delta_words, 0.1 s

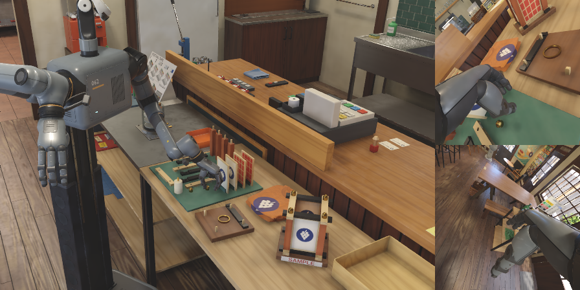R -395 594 1033, 0 100 0, 17 0 -99, 96, tips 17 -13 122, 29 106 123, 6 107 125, -18 107 121. L -12 1068 1729, -1 100 0, -100 -1 8, 31, tips 17 -23 123, 26 -70 125, 6 -70 125, -13 -40 66. Base. Camera 1149, 1 45 89, 100 -2 0

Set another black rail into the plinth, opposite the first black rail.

R right 0 tipaway 0 L left 26 down 1 away 46 cw 8 open 1t500500500i500501500m500500500r500500500 B500500500
